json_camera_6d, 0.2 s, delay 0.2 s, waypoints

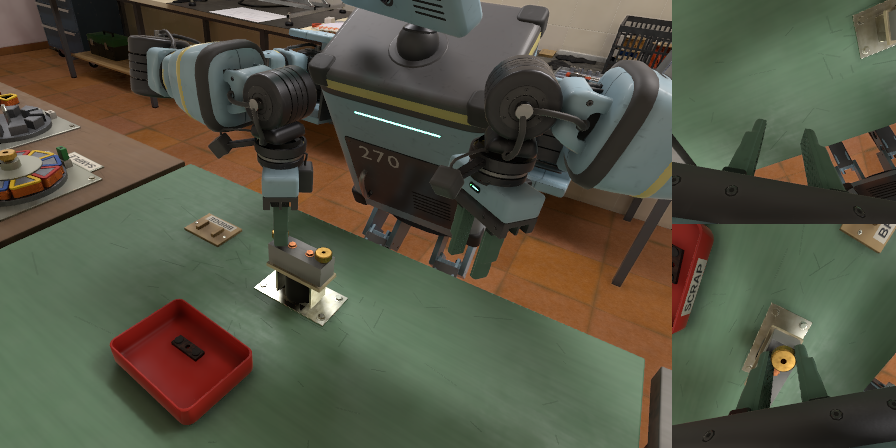R -84 11 662, -7 83 56, -10 -56 82, 24. L 170 42 552, -7 81 57, -37 -56 74, 39. Base. Camera 502, 6 -82 -57
{"right": {"position": [-0.084, 0.011, 0.662], "rotation": [-0.993, 0.000, -0.118, -0.097, -0.563, 0.821], "gripper": 0.024}, "left": {"position": [0.170, 0.042, 0.552], "rotation": [-0.926, 0.157, -0.342, -0.369, -0.558, 0.743], "gripper": 0.039}, "base": [0.000, 0.000, 0.000]}

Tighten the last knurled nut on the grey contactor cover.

{"right": {"position": [-0.085, 0.010, 0.662], "rotation": [-0.926, -0.257, 0.277, 0.372, -0.496, 0.784], "gripper": 0.016}, "left": {"position": [0.170, 0.041, 0.552], "rotation": [-0.921, 0.168, -0.352, -0.384, -0.555, 0.738], "gripper": 0.039}, "base": [0.000, 0.000, 0.000]}
